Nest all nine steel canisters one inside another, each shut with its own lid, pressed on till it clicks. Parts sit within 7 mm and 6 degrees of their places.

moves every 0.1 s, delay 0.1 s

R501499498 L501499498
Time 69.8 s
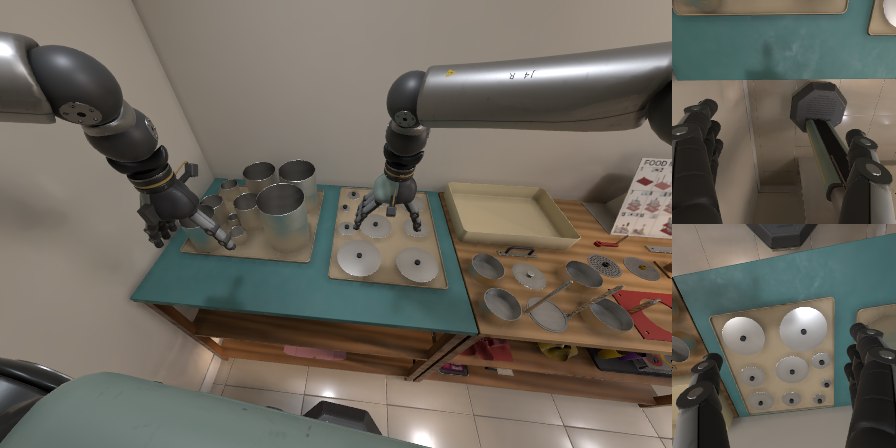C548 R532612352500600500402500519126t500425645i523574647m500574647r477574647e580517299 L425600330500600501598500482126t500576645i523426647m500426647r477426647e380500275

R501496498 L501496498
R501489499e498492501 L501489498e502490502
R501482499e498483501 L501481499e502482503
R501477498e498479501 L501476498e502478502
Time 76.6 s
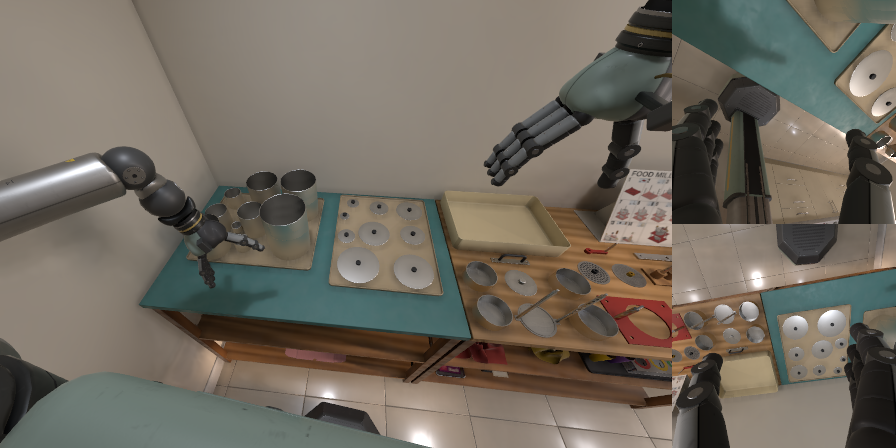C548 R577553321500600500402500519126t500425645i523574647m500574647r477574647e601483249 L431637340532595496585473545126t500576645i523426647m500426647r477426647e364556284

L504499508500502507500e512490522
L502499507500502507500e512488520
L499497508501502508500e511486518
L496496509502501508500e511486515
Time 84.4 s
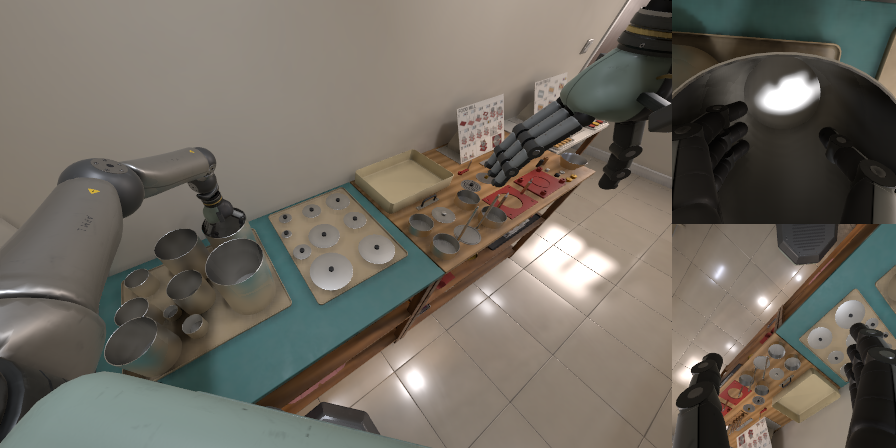C548 R577553321500600500402500519126t500425645i523574647m500574647r477574647e601483248 L401667393501600501586499551077t500547645i523454647m500453647r477454647e406563324

Lt500507499i500493499r500493499
Lt500508499i500493499r500493499
Lt500508498i500492499r500492499
Lt500508498i500492498r500492498
L501496498t500508497r500492498
L501493498t500509497i500492498
L501488498t500510497
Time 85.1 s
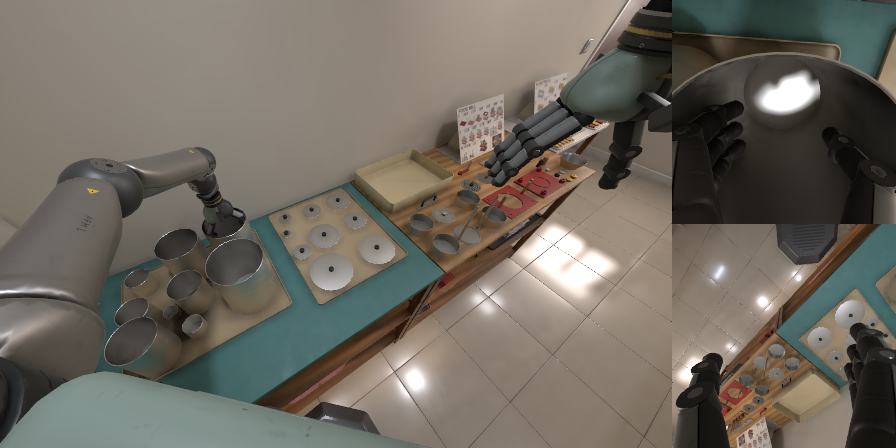C548 R577553321500600500402500519126t500425645i523574647m500574647r477574647e601483248 L401667393501600501586499551083t500550646i523451647m500449647r477451648e406563323

L501485497t500512497i500491497r500491497
L501486497i500490497r500490497
L501491498t500513496
Lt500514496i500488497r500488497
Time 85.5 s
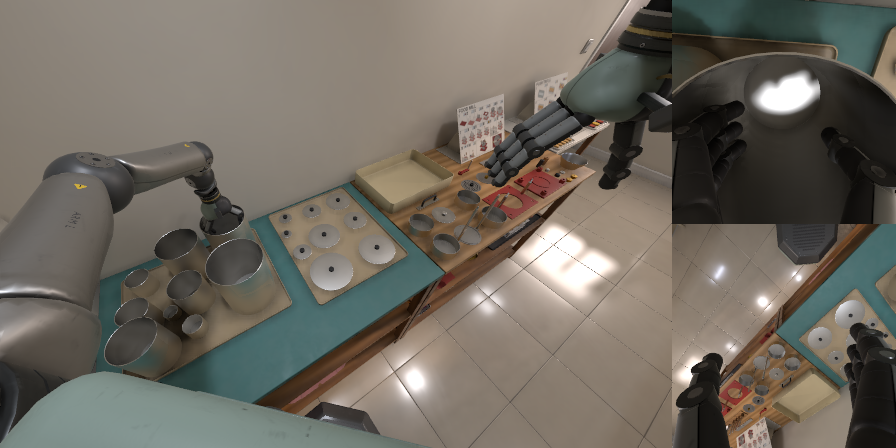C548 R577553321500600500402500519126t500425645i523574647m500574647r477574647e601483248 L401663393501600501586499551083t500549646i523452647m500449647r477452647e404559323

hold
Lt500516495i500487496r500487496
L501492498i500486496r500486496
L501481497t500517495
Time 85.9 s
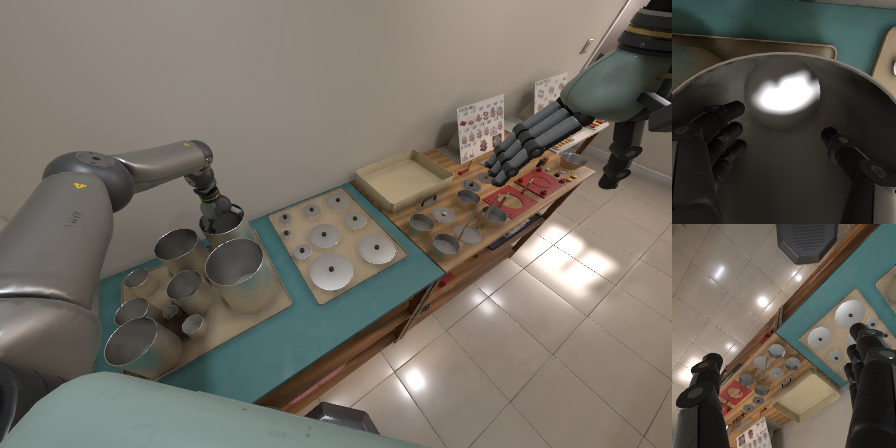C548 R577553321500600500402500519126t500425645i523574647m500574647r477574647e601483248 L401663393501600501586499551082t500549646i523452647m500449647r477452647e404559323

L502469496t500518495i500484496r500484496
L502459495t500519494
L504451494t500520494i500483496r500483495
L504447493t500521493i500483495r500483495
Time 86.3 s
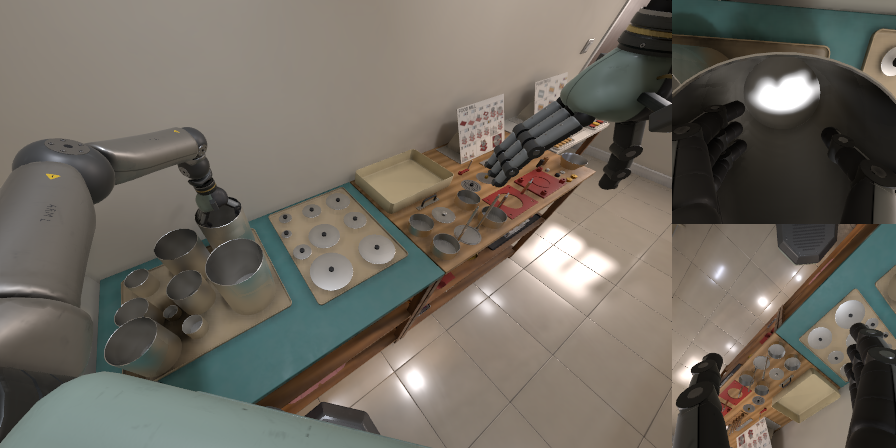C548 R577553321500600500402500519126t500425645i523574647m500574647r477574647e601483248 L401651392501600501586499551083t500549646i523452647m500449647r477452647e400552321

L504446493500501500500t500522493i500483495r500482495
L504448493t500523493i500482495r500481495
L504450493t500523492r500480494
L504454493t500524492i500481494
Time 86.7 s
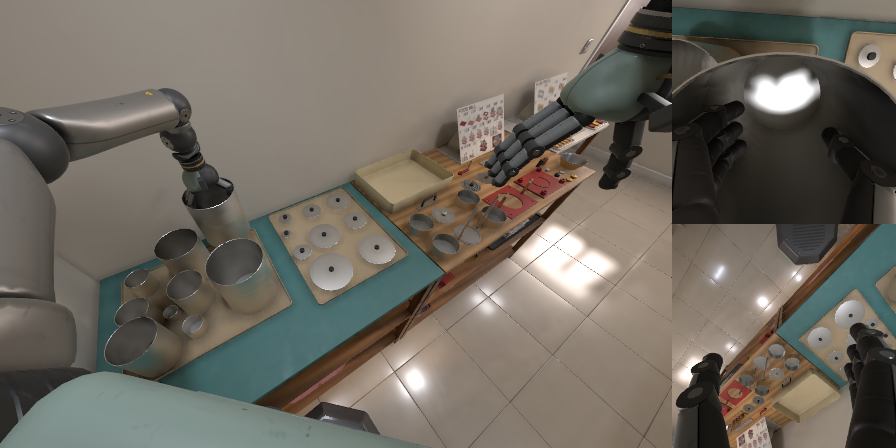C548 R578553321500600500402500519126t500425645i523574647m500574647r477574647e601483248 L403629390501600501586499551084t500550646i523452647m500449647r477452647e396540317

L506461490i500481494r500480494e503477496
L508471485500501500500e498477492
L512482478500502500500i500480493r500479493e491483488
L517491468499502500500t500523491i500479493r500478493
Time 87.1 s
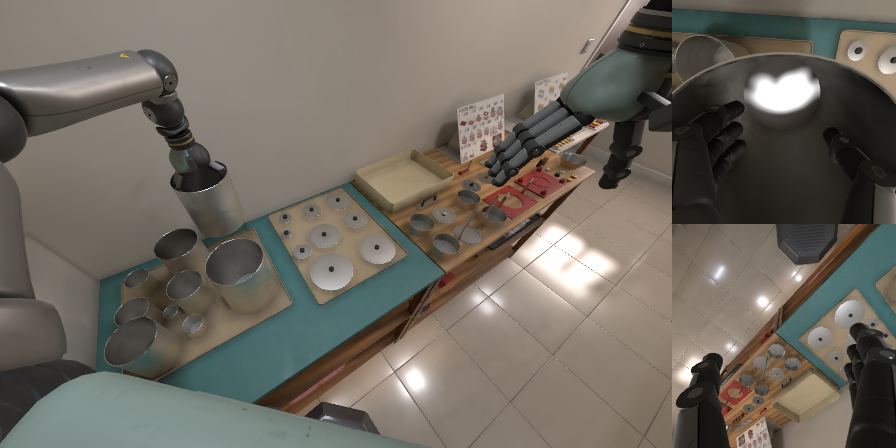C548 R577553321500600500402500519126t500425645i523574647m500574647r477574647e601482248 L405613386501600501587499550085t500551646i523451647m500449647r477451647e394529313

L521495460499503500500i500478493
L523496456500503500500i500477493r500477492e479495479
L524497455500503500500r500477492e482495480
L525498454500503499500i500476493r500476492e485499483
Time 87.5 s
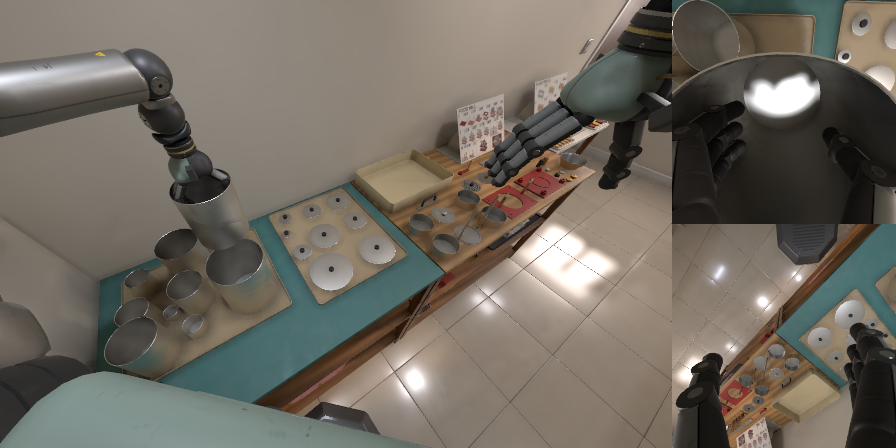C548 R577553321500600500402500519126t500425645i523574647m500574647r477574647e601483248 L413611371500600501588499547084t500550646i523452647m500449647r477451647e384527303

L523498459499503499500i500476492r500475492
L519497466499503500500i500476492
L514498474t500525491i500476491r500475491
L509501484i500475491r500474491
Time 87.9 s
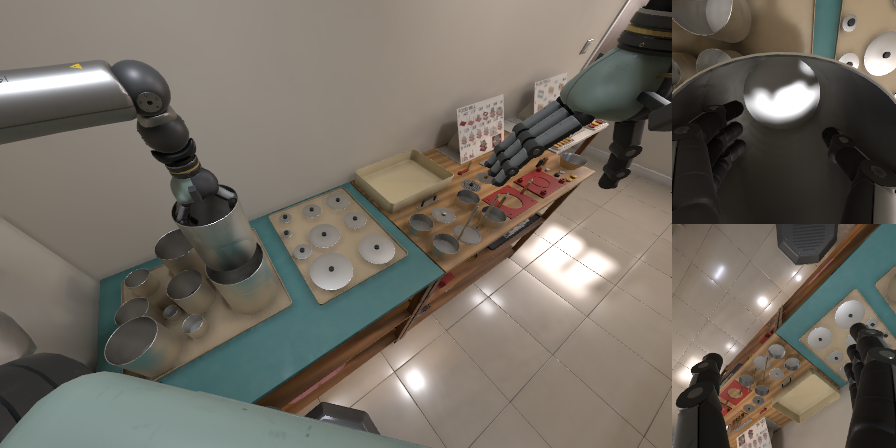C548 R578553321500600500402500519126t500425645i523574647m500574647r477574647e601483249 L422611354501600501590499543084t500550646i523451647m500449647r477451647e377527297

L505502492
L502500497500501499500t500526491i500474491
L501498498i500473491r500473490
Lr500473490
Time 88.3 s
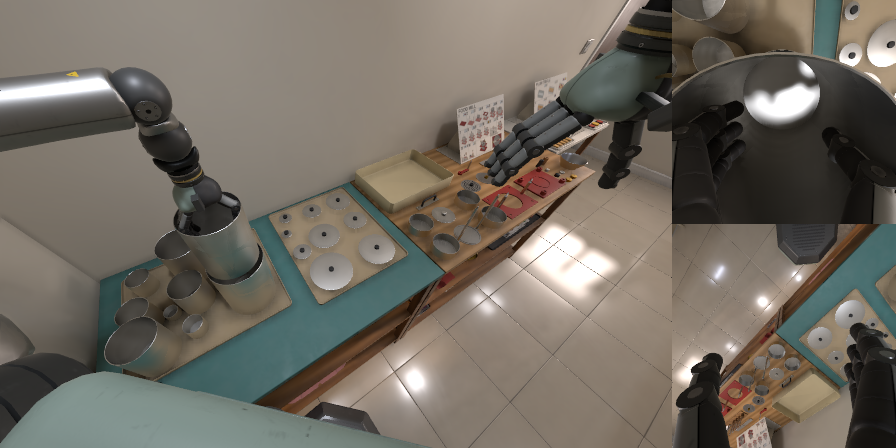C548 R578553321500600500402500519126t500425645i523574647m500574647r477574647e601483249 L425612349501600501591499542084t500550646i523451647m500449647r477451647e376528295

Li500473490r500473490
hold
Lr500472490
hold
L501501498500500501500t500526491
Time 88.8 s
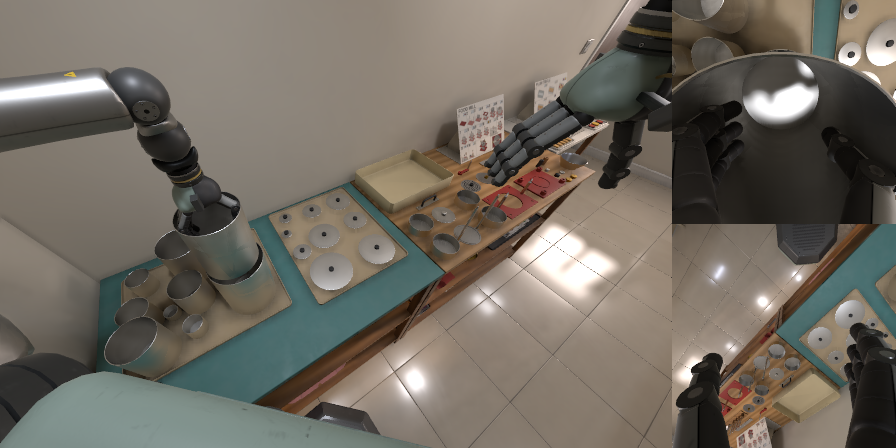C548 R578553321500600500402500519126t500425645i523574647m500574647r477574647e601483249 L425612349502600501591498542083t500550646i523450647m500449647r477449647e376528295

L501506498i500473490
L501511499501500501500r500474489
L501515499t500525491
L501522498
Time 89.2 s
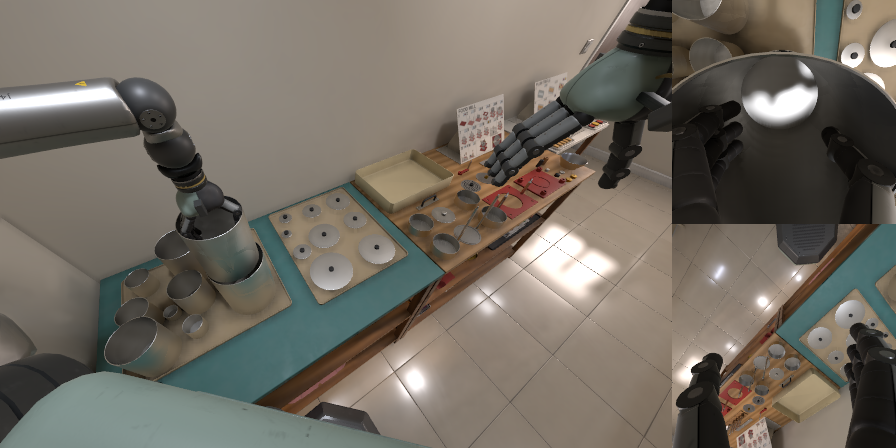C548 R578553321500600500402500519126t500425645i523574647m500574647r477574647e601483249 L425616350500600501591499542083t500550647i523448647m500449647r477448646e376529296

L501532498r500474490
L501540498e504512510
L500544498t500525490i500475490
L500546498e504522511
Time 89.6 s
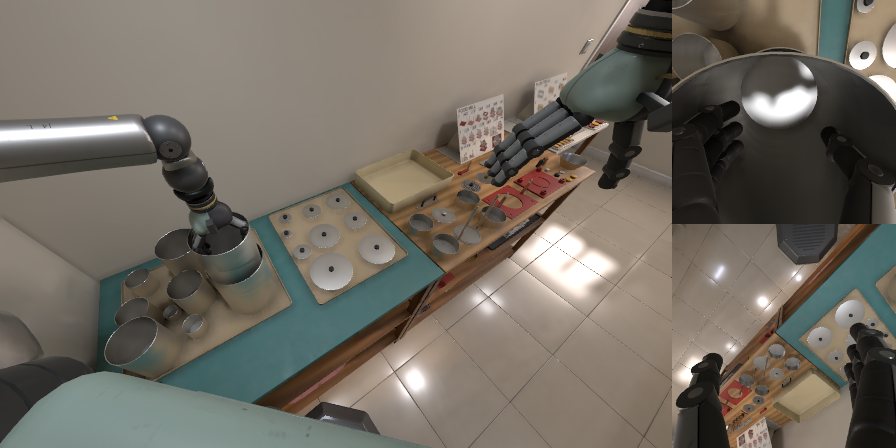C548 R578553321500600500402500519126t500425645i523574647m500574647r477574647e601483249 L425632350500600501591499542082t500549647i523448646m500449647r477449646e376535299

L501546498e502529510
L501545499i500475491e502531509
L500545499t500527491e504529509
L500540498t500528491i500476491e505524508
